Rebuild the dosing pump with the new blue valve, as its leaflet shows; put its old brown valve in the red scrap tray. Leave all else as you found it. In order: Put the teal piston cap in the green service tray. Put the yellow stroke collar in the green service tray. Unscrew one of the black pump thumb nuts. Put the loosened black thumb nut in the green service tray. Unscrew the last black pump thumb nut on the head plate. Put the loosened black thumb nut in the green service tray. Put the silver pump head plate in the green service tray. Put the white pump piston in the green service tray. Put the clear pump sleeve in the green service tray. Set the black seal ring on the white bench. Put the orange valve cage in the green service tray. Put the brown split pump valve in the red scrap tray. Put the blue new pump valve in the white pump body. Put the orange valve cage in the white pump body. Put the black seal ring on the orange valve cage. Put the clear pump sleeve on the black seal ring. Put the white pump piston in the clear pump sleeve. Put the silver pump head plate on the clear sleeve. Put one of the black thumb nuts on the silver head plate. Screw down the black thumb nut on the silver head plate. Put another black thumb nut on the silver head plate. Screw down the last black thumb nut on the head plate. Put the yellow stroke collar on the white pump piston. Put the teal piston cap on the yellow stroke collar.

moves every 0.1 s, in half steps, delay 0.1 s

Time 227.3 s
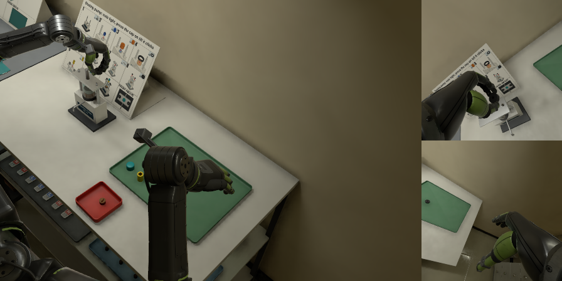C547 R518697391501600500576500565096t515488623i521606624m504606625r487607622l472604602e502701321 L430737547500600500438500422019t515470624i524436625m506436625r490458556l478458551e345717511

L425462556500488500500
L431490553500484500500
L440520544500484500500
L464536526502488500500
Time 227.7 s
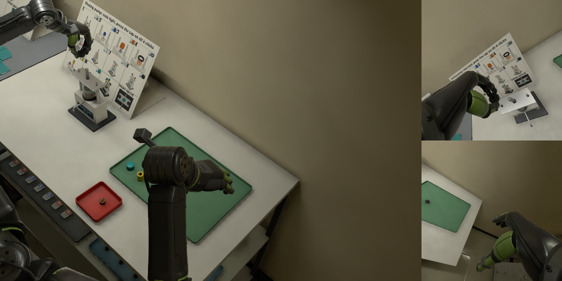C547 R518697391501600500576500565096t515488623i521606624m504606625r487607622l472604602e502701321 L417736557500600499445499416019t515470624i524436625m506436625r490458556l478458551e337716509

L485536510502492500500
L496522500
hold
hold
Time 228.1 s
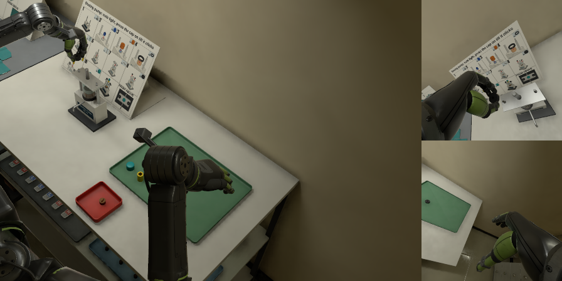C547 R518697391501600500576500565096t515488623i521606624m504606625r487607622l472604602e502701321 L415741558500600500448500414019t515470624i524436625m506436625r490458556l478458551e334717509

hold
L500498498
Lt500487496r500499500
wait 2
L500498496
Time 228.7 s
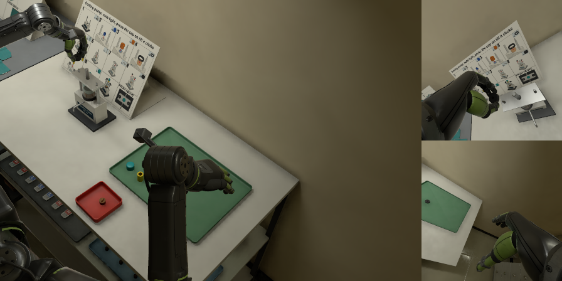C547 R518697391501600500576500565096t515488623i521606624m504606625r487607622l472604602e502701321 L415741558500600500448500414019t515470624i524436625m506435625r490457556l478458551e335717509

hold
L500498496
hold
hold
